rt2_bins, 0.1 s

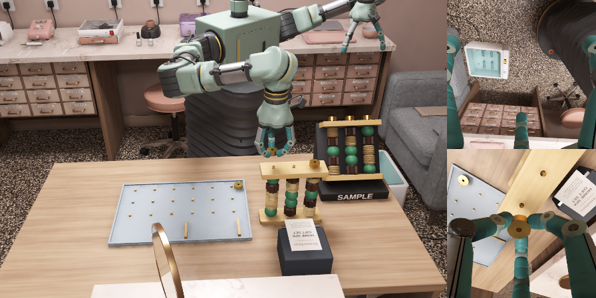R 550 -328 243, 1 0 -100, 83 -56 1, 20, tips 0 -20 146, 14 8 144, -16 9 145. L 351 286 340, 0 0 -100, 0 -100 0, 142, tips 0 82 147, 71 -41 147, -71 -41 147. Base. Camera 1208 -1007 859, -66 52 -54, 62 78 -2

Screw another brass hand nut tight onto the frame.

0 129 130 122 128 128 128 245 128 128 128 129 127 129 128 128 128 128 128 128 128 128 128 0 128 128 128 128 128 128 128 128 128 128 128 128
